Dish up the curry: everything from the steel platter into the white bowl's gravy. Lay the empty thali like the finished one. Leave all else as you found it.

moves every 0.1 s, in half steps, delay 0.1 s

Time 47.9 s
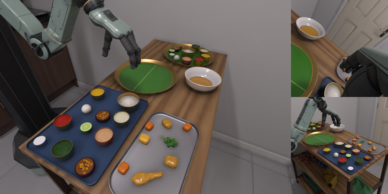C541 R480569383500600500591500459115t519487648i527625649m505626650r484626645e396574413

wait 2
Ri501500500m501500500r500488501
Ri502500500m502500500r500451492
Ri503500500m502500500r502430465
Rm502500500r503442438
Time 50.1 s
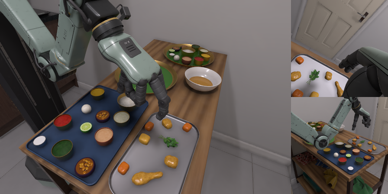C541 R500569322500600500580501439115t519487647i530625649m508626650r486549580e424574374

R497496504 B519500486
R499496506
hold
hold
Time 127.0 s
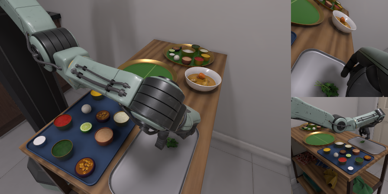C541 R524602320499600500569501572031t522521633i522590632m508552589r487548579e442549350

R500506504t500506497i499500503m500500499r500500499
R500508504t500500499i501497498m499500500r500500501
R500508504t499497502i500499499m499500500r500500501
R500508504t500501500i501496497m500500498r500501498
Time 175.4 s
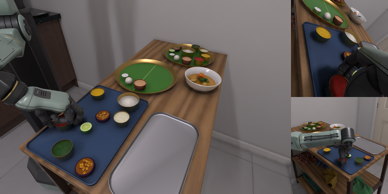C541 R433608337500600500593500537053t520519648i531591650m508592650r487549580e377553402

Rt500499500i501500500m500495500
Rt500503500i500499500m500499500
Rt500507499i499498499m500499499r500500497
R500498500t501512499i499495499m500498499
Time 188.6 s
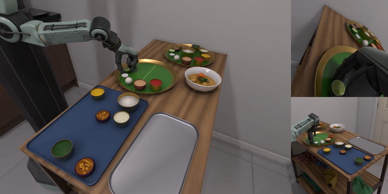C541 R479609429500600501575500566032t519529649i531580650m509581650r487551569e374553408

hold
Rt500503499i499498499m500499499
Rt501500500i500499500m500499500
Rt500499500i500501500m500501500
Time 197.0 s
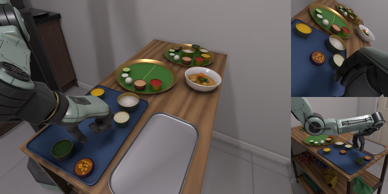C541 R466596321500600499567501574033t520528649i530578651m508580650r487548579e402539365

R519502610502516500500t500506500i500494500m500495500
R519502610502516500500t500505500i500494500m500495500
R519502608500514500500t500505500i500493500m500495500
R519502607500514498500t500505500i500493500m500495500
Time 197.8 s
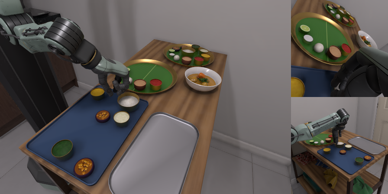C541 R475596369499600499583502556004t520542649i531562650m508568650r487548580e387552398

R519502607502514498500t500506500m500495500
R519500608502516498500t500506499
R519500607502516498500t500503499i500499500m500498499
R519502607502514498500t500506498i499496499m500497498r500500497
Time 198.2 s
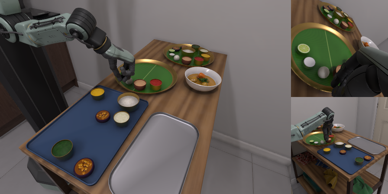C541 R479596393499600499589501546000t520548649i531562650m508562650r487548580e377553407

R519502607502514498500r500500496
R519502607502516500500t500503499i500498499m500499499
R521502606502516500500m500499500r500500497
R521502606502514498500r500501497
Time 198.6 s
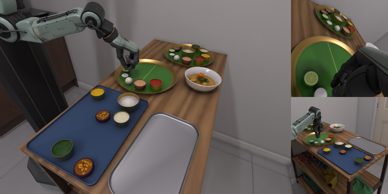C541 R483597417499600499594501535000t520549648i531561650m508561649r487549576e373553408

R520506602502510498500m500499500
R517510593502506500500
R512516569
R509518541
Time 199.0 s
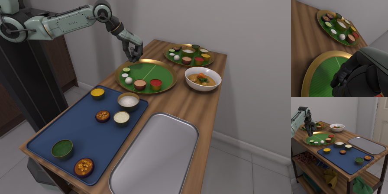C541 R487598438499600499596501528000t520549648i531561649m508561650r487550573e376553408

R504512518
hold
hold
hold
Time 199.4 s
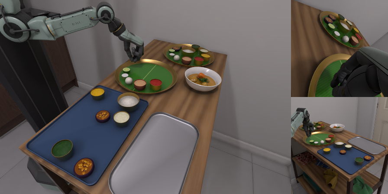C541 R488600442499600500596501528000t520549648i531561649m508561650r487550573e378553409

R496496480t500502499i499499500m500500499
R491494457t500492501i501509502m500510501r500500502
R486492431500502500500t500475502i503526503m501525503r500499505
R481492412498504498500t500468501i501532501m500528501r500499506
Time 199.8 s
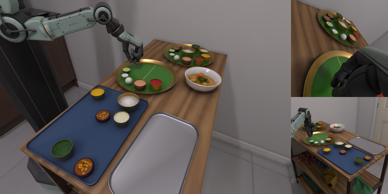C541 R486599436500600500596500528004t520545649i531567651m508568650r487549574e376553408

R478494402498506500500t500474499i500526498m500526499
R478494398498506500500i498514497
R480496398498506500500i498506499
R480498398498506500500i499502500
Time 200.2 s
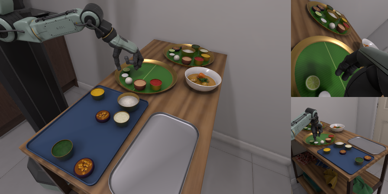C541 R481598414500600500597500524064t520515649i531598650m509598650r487548579e369553408

R477496396496506500500
R477496396496506500500
R477498396496506500500
R479498396496508500500
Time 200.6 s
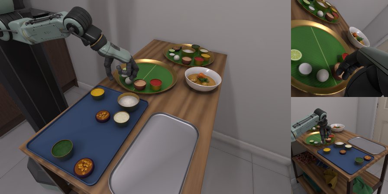C541 R477597391501600499598499520066t520513648i531599650m509599650r487548579e368553410

R479498396498508502500
R479498396498506502500
R479498396496506500500
R477500396496506500500
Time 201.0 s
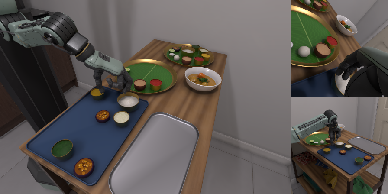C541 R472597368501600498599500515066t520513648i531599650m509599650r487548579e373553409

R477498396498506500500
R480498398498508502500
R480498398496508502500
R479498396496506500500
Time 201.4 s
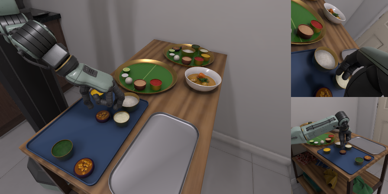C541 R467596345501600497600500510066t520513648i531599650m509599650r487548579e379553403

R477498396498506500500
R477498396498506500500
R478498398496506500500
R478498398496506500500
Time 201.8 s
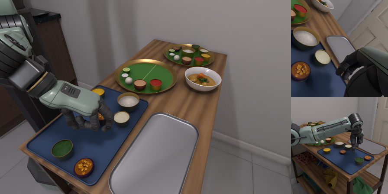C541 R462596321501600496600499506066t520513648i531599650m509599650r487548579e385551391

R480498402498506500500
R481498410
R486498431
R490498453
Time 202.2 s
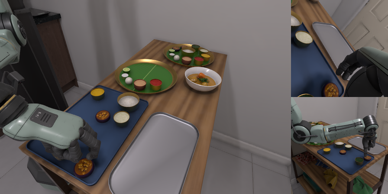C541 R457596300501600495600499502066t520513648i531599650m509599650r487548579e390547376

R495500478
hold
R500500502
hold
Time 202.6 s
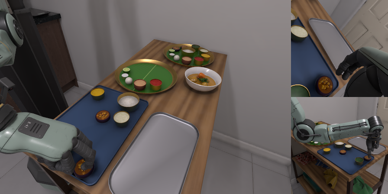C541 R456596296501600495600499503066t520513648i531599650m509599650r487548579e391545371

hold
R509508507
R518518514500500502500
R522532517
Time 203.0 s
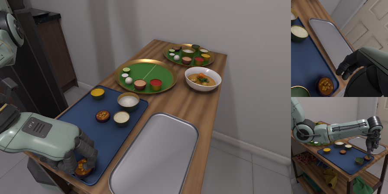C541 R458597297501600495600499502066t520513648i531599650m509599650r487548579e391545372

R524542517
R516542512
R505536505
R500530502
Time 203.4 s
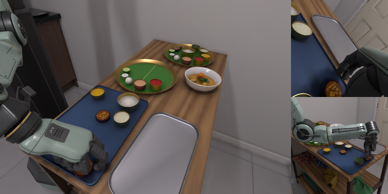C541 R461606300500600495600500502066t520513648i531599650m509599650r487549579e392546373

R500522502498500500500
R500512500
hold
hold
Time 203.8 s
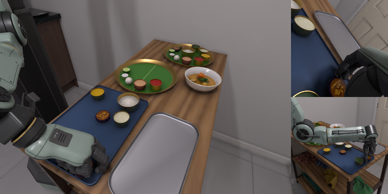C541 R461610300500600494600501502066t520513648i531599650m509599650r487549579e392546374

Rt500503500i500498500m500498500
Rt500506500i500495500m500495500
Ri500495500m500495500
Rt500505500i500495500m500495500
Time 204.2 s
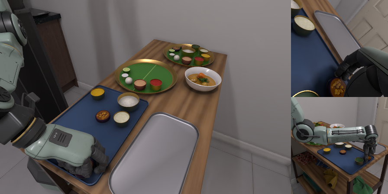C541 R461610300500600494600500502059t520517648i531595650m509596650r487549579e392546374

Rt500504500i500495500m500495500
Ri500495500m500495500
Rt500499500i500495500m500499500
Ri500495500
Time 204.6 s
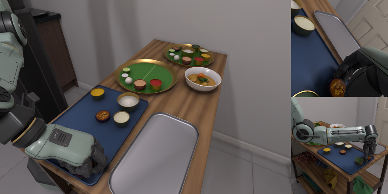C541 R461610300500600494600500502051t520520649i531590650m509591650r487549579e392546374

Rt500503500i500499500m500498499
R500500500t500508499i499499499m500496499r500500497
R500496500r500500496
R500480504i500497499m500496499
